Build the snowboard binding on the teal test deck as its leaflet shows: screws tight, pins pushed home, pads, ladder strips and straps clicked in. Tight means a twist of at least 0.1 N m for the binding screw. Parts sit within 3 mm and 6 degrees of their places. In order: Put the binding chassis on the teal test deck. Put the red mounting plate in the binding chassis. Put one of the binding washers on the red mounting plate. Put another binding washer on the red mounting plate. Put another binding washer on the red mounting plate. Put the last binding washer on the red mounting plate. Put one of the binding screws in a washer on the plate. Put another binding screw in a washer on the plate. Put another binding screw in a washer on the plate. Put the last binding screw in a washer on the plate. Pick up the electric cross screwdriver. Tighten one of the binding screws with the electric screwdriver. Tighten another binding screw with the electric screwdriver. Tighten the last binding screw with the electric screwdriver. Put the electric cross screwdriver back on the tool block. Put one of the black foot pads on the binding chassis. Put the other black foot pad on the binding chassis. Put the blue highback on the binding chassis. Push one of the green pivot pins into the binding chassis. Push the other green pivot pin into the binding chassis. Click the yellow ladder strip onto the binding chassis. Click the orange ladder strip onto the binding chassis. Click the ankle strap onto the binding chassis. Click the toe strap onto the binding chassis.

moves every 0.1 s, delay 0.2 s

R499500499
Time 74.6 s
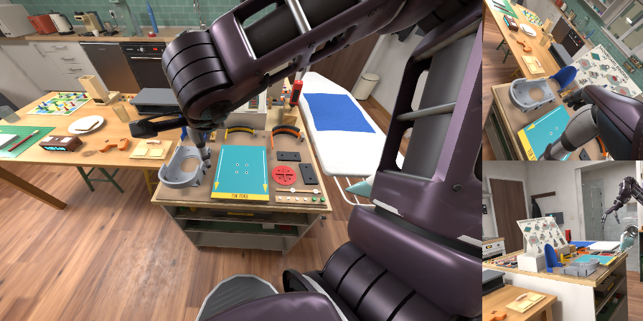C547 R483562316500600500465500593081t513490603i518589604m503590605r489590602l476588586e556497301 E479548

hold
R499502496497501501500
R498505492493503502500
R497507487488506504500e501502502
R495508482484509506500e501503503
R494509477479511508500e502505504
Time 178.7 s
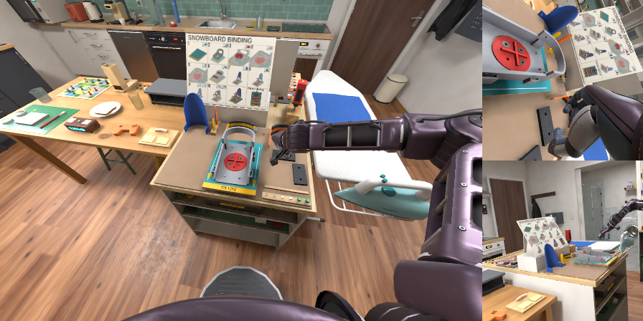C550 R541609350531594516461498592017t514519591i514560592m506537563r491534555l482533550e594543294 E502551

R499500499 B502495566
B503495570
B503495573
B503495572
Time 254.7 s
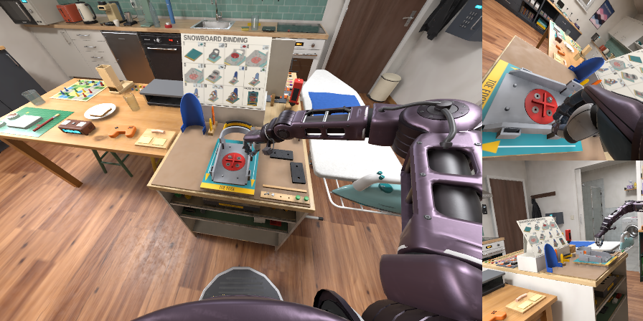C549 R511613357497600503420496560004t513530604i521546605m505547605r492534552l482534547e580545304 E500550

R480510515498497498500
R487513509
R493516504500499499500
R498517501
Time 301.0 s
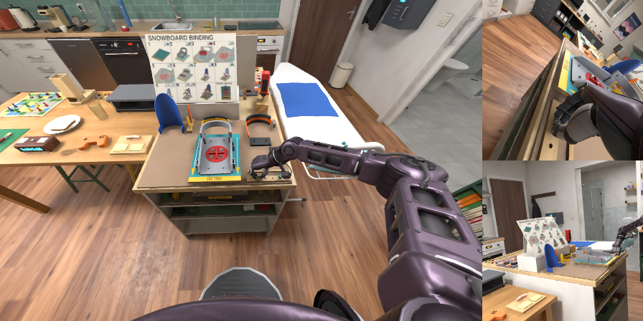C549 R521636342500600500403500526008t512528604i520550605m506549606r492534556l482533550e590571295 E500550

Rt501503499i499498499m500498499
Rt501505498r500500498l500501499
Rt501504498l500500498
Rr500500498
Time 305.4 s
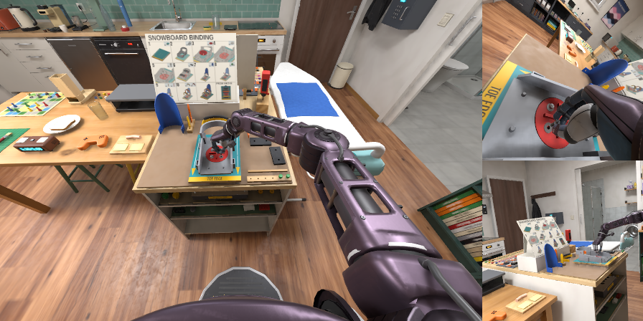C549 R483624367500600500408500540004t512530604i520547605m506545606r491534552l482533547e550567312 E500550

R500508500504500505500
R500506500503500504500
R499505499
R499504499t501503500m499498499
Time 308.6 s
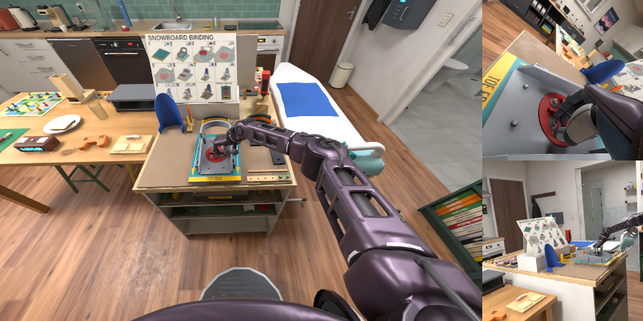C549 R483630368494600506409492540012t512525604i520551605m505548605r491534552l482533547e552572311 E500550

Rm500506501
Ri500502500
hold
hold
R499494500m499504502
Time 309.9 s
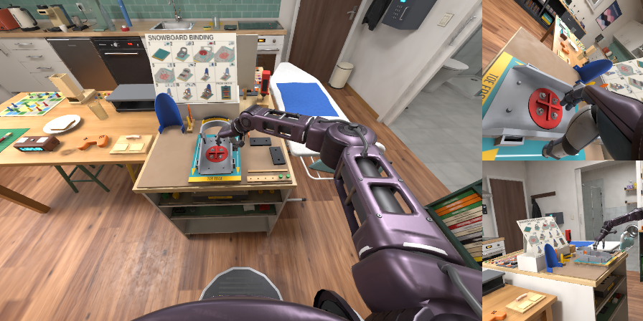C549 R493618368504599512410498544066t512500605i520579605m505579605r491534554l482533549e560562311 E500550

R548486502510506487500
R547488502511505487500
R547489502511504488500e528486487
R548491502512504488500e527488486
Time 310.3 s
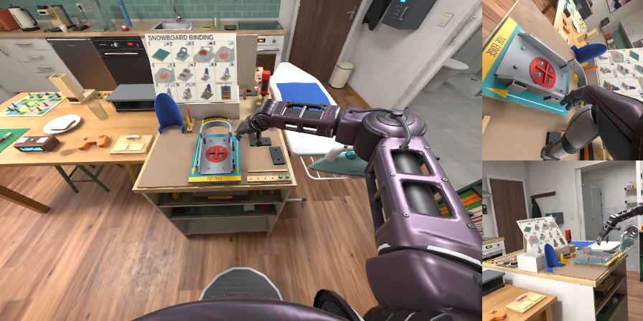C549 R514611370524594525415508552068t513499605i520579605m505580605r491533556l482533550e573553308 E500550

R548491503513504488500
R547493503513504489500
R543494503512504491500
R533496501509503493500
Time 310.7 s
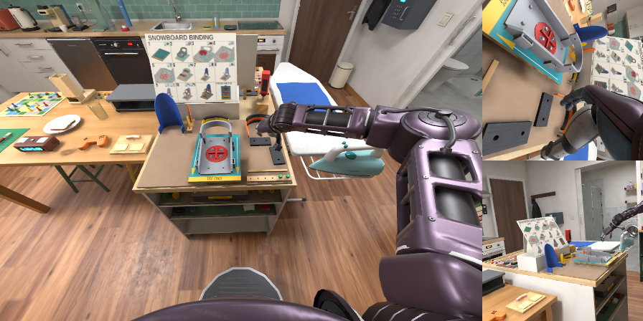C549 R536607372542582539420513559068t513499605i520579605m505580605r491533556l482533550e585548302 E500550

R522497501506502495500
R511498500504501497500
hold
hold
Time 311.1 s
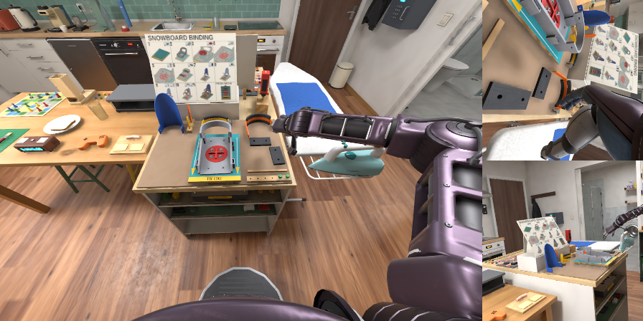C549 R549605373550573547423512563068t513499605i520579605m505580605r491533556l482533550e592549296 E500550

hold
B501498503
B505492513
B510482527
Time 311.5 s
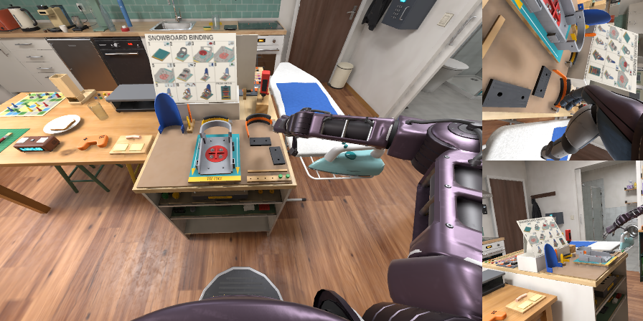C549 R550605373551572547424512563068t513499605i520579605m505580605r491533556l482533550e593550296 E500550

B515473540
R502502502 B519466551
B523461561
B526457568
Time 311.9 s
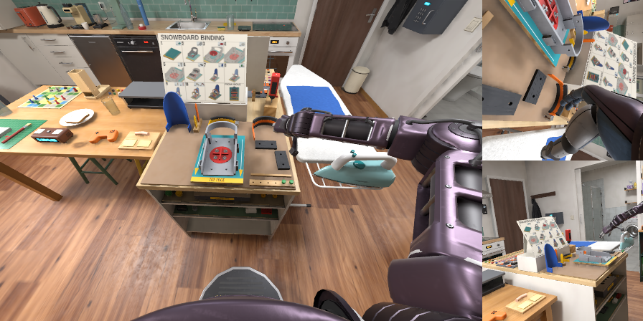C549 R550605373551572548424512563068t513499605i520579605m505580605r491533556l482533550e593550293 E500550

B528454573
B529453574
B528454571
B526457566
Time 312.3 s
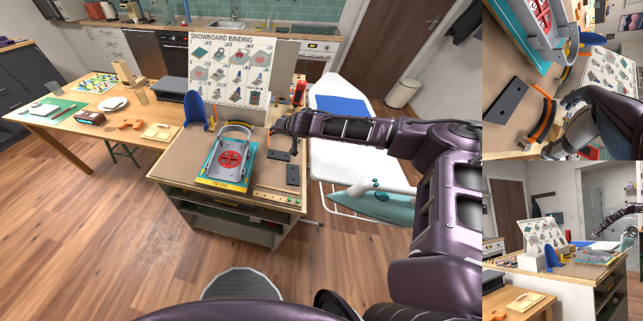C549 R550605373551572547424512563068t513499605i520579605m505580605r491533556l482533550e593550292 E500550

B523461561
B519468550
B514475539
B509483525
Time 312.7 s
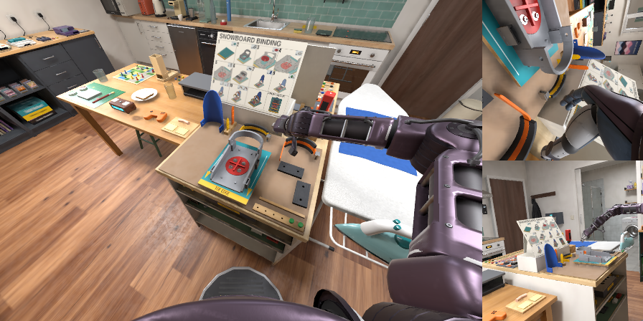C549 R549606373551572547424512563068t513499605i520579605m505580605r491533556l482533550e592550296 E500550

B504492512
hold
hold
hold
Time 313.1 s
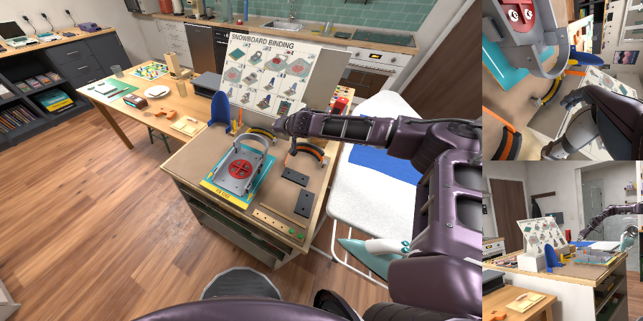C549 R549606372551572547424512563068t513499605i520579605m505580605r491533556l482533550e592549295 E500550

hold
R509501501502502498500
R519500501505504496500
R531501502508506495500
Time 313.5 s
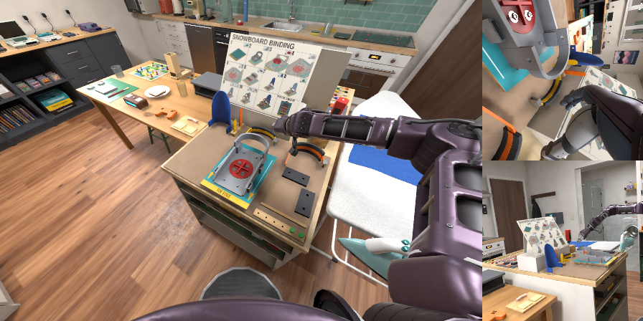C549 R550606373551572548424512564068t513499605i520579605m505580605r491533556l482533550e593550296 E500550

R541502504510508493500
R549502507511508492500
R551502508512506492500e515510484
R552501509512504492500e515508483
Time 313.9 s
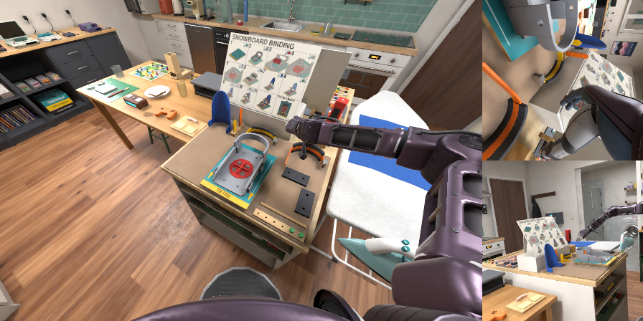C549 R565606375562561550432510572068t513499605i520579605m505580605r491533556l482533550e598553292 E500550

R551501510511503493500e513510484
R549501510510501494500e511511486
R546500510510500495500e509510487
R536500508508499497500e506509491
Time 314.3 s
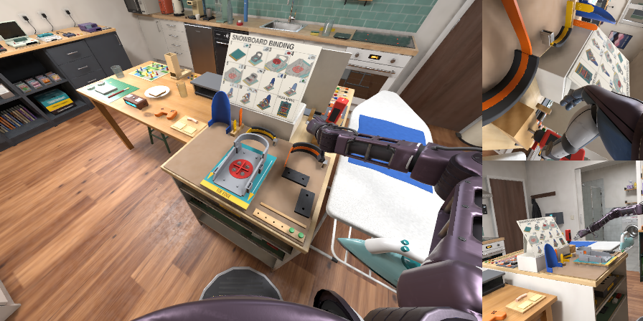C549 R588607379570545555437505577068t513499605i520579605m505580605r491533556l482533550e603557285 E500550

R525500505506499498500
R511500502
R503499500
hold
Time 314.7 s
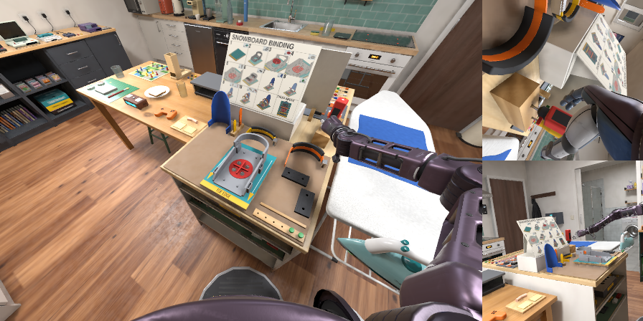C549 R602607382571537560436500577068t513499605i520579605m505580605r491533556l482533550e606561281 E500550

hold
hold
hold
R498498500
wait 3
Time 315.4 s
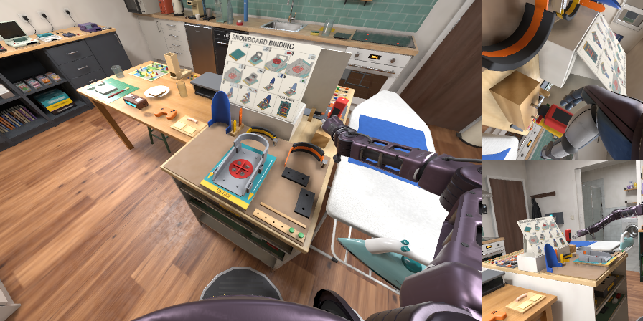C549 R603607383571536560436500577068t513499605i520579605m505580605r491533556l482533550e606561281 E500550

R499500506
R499501514
R499503520
R500504523501500499500
R502502521
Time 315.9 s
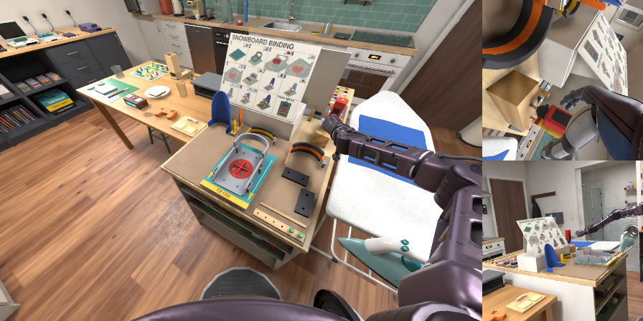C549 R603607386571536560436500577068t513499605i520579605m505580605r491533556l482533550e604562284 E500550

R504501518
R506500515
R507500514
R507500513
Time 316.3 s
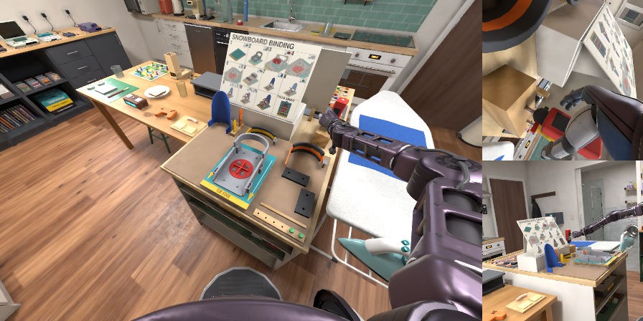C549 R604609395572536560436500577068t513499605i520579605m505580605r491533556l482533550e597565290 E500550

R505500511
R502499505
R502499501
Rr500501500
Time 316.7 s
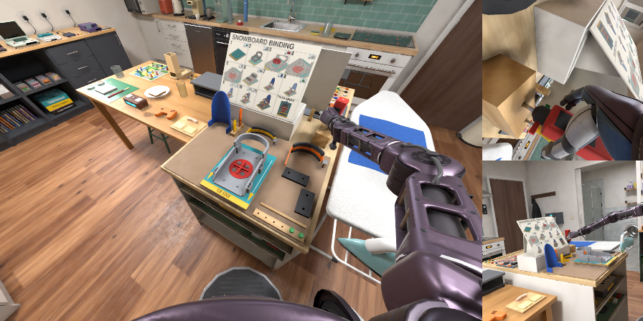C549 R607609401572536560436500577068t513499605i520579605m505580605r491533556l482533550e592567295 E500550

Rt500504500i500495500m500495500
hold
Ri500495500m500495500
Rt500503500i500495500m500495500
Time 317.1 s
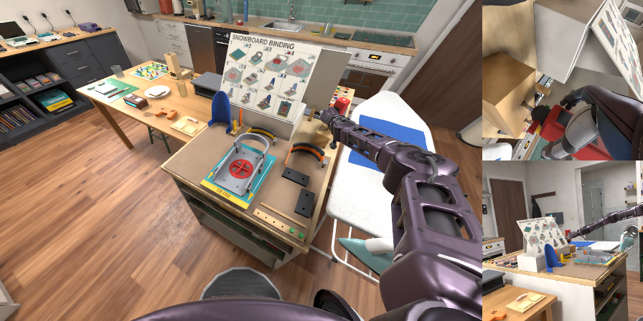C549 R608609402572535560436500577067t513499605i520578605m505579605r491534556l482533550e591567296 E500550

Rt500503500i500495500m500495500
Rt500504500i500495500m500495500r500499500
Ri500495500m500495500
Rt500504500i500495500m500495500
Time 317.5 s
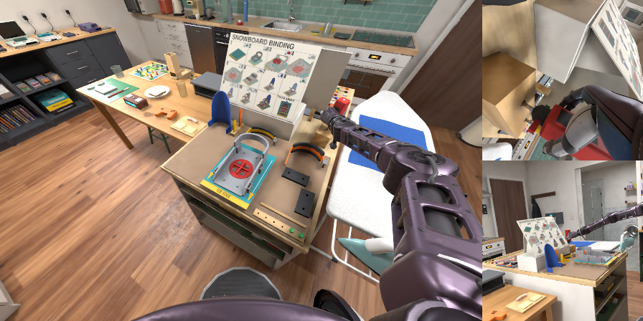C549 R608609402572535560436500577055t513504605i520571605m505572605r491534556l482533550e591567296 E500550

Ri500495500m500495500
Rt500504500i500495500m500495500
Rt500504500i500498500m500495500
Rt500504500i500501500m500495500
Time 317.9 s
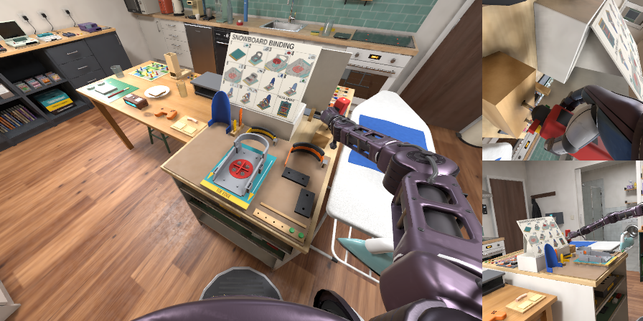C549 R608609401572535560436500577045t513508605i520566605m505566605r491533556l482533550e591567295 E500550

Rt500504500i500501500m500501500
Ri500497500m500498500
Rt501514498i499492499m500493498r500500498l500500499
Rt501523495i499487498m500486496l500500498
Rt502526493i499486497m500485495r500500497l501500498
Rt502527493i499484497m499484495l501501498
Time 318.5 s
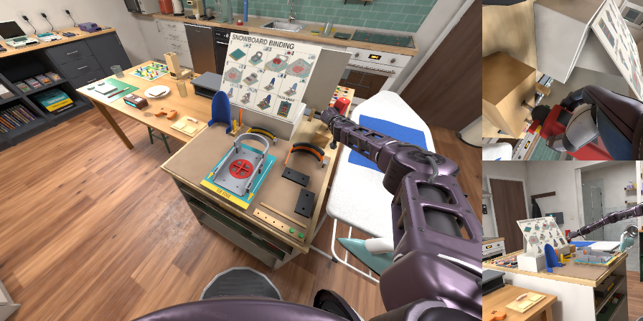C549 R608609401572535560436500577038t513513605i520564605m505563605r491533555l482533549e591567295 E500550

Rr500500498l501501498
Rt502527493r500500498
Rt502528492r500500498l500500498
hold
Rr500500498l500500498
R500497498
R500491498
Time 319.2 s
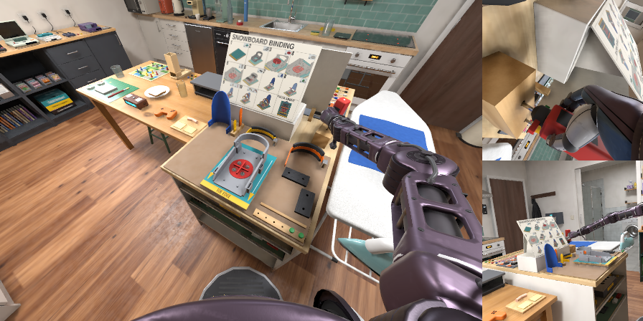C549 R608609402572535560436500577037t513513605i520563606m505562605r492533551l482534546e591567295 E500550

R499484498m500485495r500501498l500501498
R499476499
R498472498
R498473498
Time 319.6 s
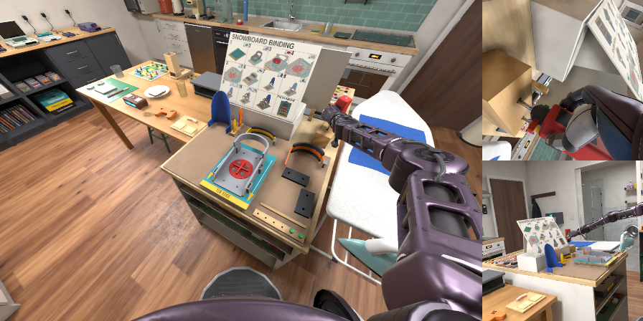C549 R608606401572536560436500577037t514513605i521563606m505562605r492534549l482534544e592565294 E500550

R498475498t500528492r500501499
R497477497e504479498
R495479494
R491481487
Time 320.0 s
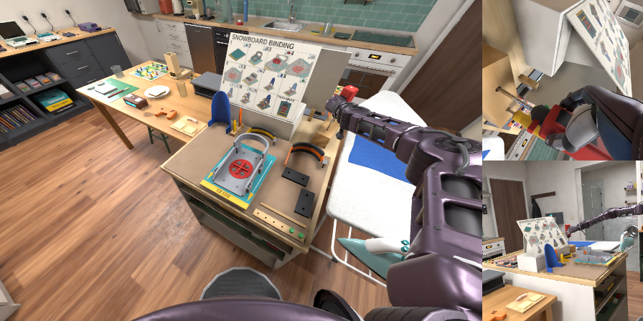C549 R608595401572535560436500577037t514513605i521563606m505562605r492535548l482535543e594557294 E500550

R486484482
R480488488502501499500
R474491497504502497500
R466492502506503496500
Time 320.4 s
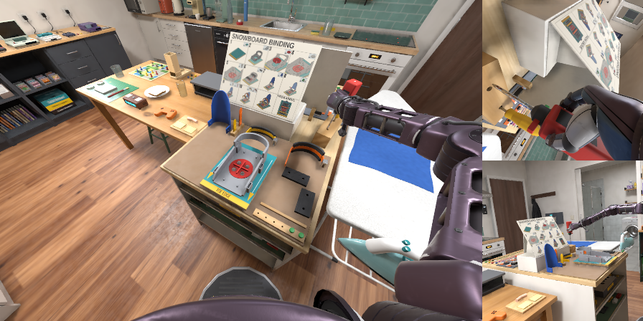C549 R603588396572535560436500577037t514513605i521562606m505561605r492535548l482535543e598549290 E500550

R460490501507502497500
R465490499505501498500
R476492497504501498500
R487495498
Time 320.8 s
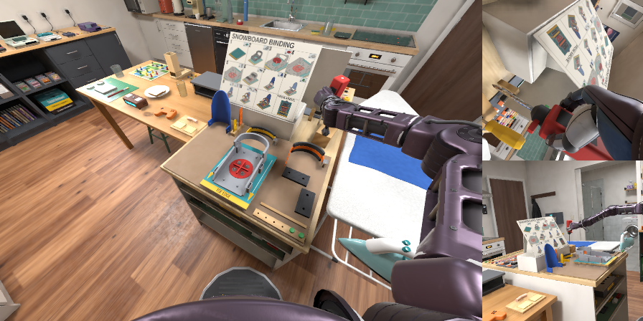C549 R590584397575527560438496579037t514513605i521563606m505561605r492535548l482535543e596550293 E500550

hold
hold
Rt499528492r500501499
hold
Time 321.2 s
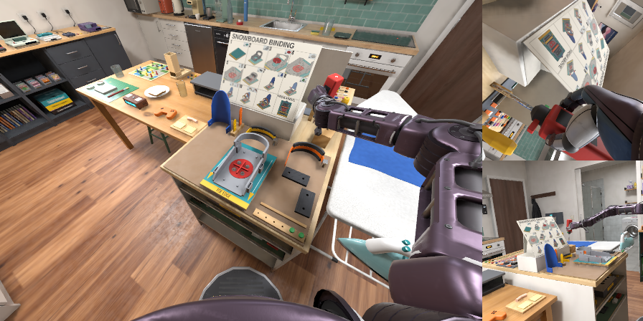C549 R585583397576524560439495579037t514513605i521563606m505561605r492535548l482535543e594550295 E500550

B495505500
B487514500
B478523499
B470532499
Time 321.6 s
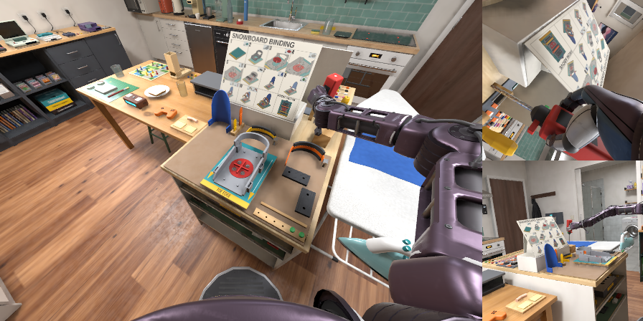C550 R585584396576525560439495579037t513513604i521562606m505561605r492536547l482535543e594550294 E500550

B464538499
B460542499
B458544499
B458545499
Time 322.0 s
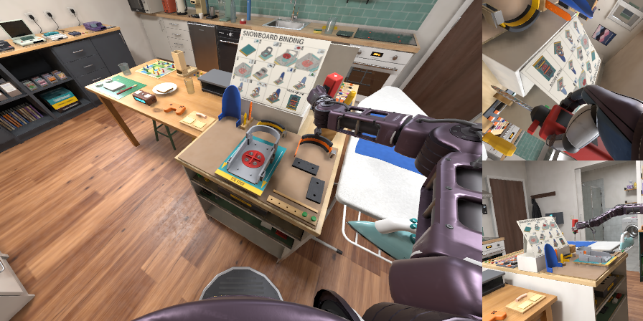C549 R585583396576524560439495579037t513513604i521562606m505561605r492536547l482535543e597550297 E500550

B460542499
B465537499
B471531499
B479523499
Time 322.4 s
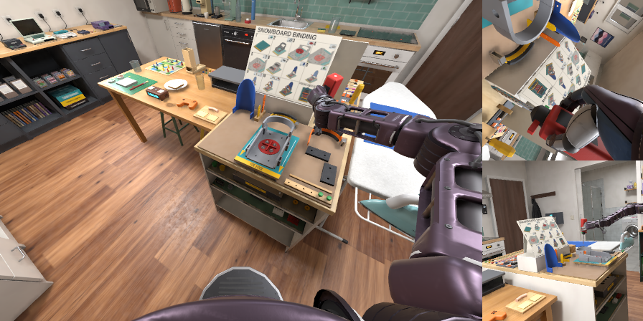C549 R586582397576524560439495579037t513513604i521562606m505561605r492536547l482535543e597550297 E500550

R501500501 B487513500
hold
hold
hold
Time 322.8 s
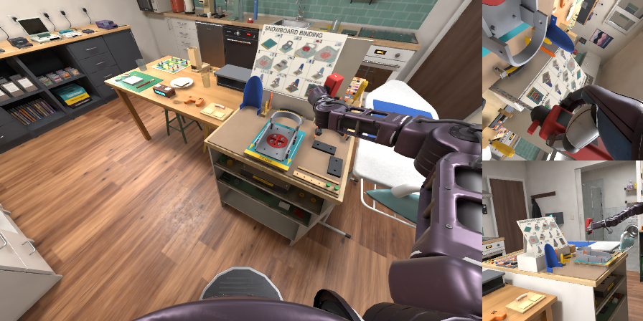C549 R586582397576524560439495579037t513513604i521562606m505561605r492536547l482535543e596551296 E500550

hold
hold
hold
hold
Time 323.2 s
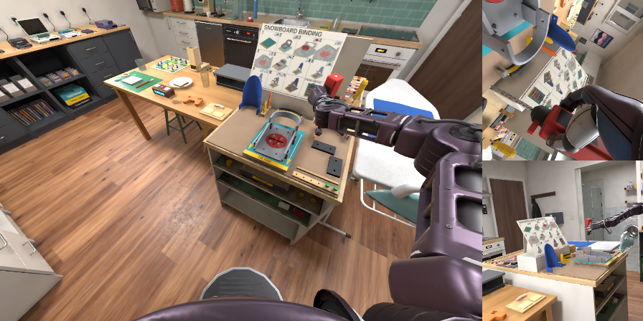C549 R585583397576525560439495579037t513513604i521562606m505561605r492536547l482535543e594550294 E500550

hold
R492495499
R482491499501501499500
R470488500e487492510
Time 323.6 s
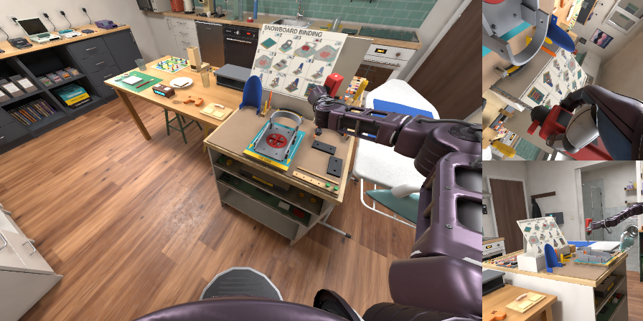C549 R585583397576525560439495579037t513513604i521562606m505561605r492536547l482535543e594550294 E500550

R463488500501501500500e483492513
R457493500500499500500e481494513
R455499499498496500500
R457504499496494501500
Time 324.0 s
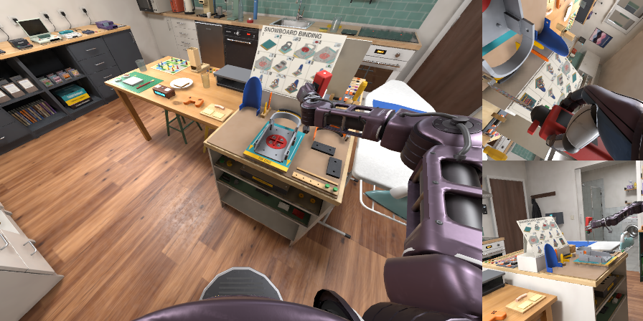C549 R573581397577524560440494579037t513513604i521562606m505561605r492536547l482535543e589549298 E500550

R457509499495491502500
R460514499494489503500
R464517499493489503500
R474519498495492502500e490506506
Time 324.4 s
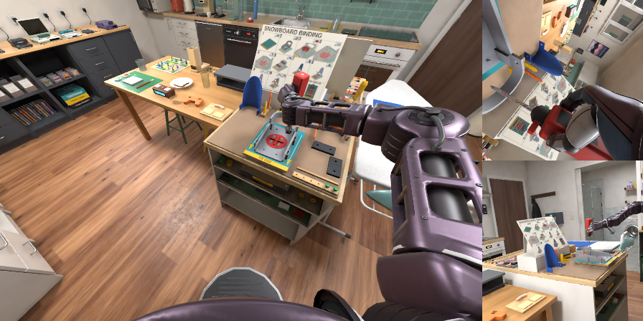C549 R554583398569529566432497573037t513513604i521562606m505562605r492536547l482535543e582549303 E500550

R484520498497495501500t502528493i498486496e493507504
R493519499e495509502
R497516499
R499509498
